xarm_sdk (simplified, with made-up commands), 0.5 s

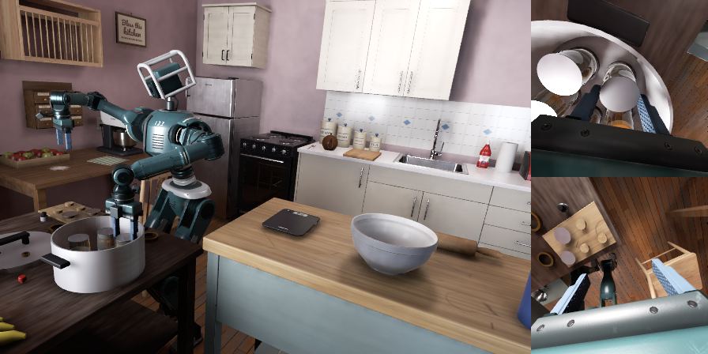R 398 -299 287, -1 0 -100, 0 -100 0, 100. L 454 411 112, -1 0 -100, -39 92 0, 60. Base. Camera 923 1426 633, -72 -64 -27, -68 73 8
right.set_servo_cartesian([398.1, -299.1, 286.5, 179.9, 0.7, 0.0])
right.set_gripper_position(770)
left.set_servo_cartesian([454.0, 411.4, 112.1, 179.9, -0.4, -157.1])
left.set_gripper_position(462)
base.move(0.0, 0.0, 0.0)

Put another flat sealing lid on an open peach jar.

left.set_servo_cartesian([454.1, 411.3, 111.0, 179.9, -0.4, -157.1])
left.set_gripper_position(578)
base.move(0.1, -0.1, 0.0)
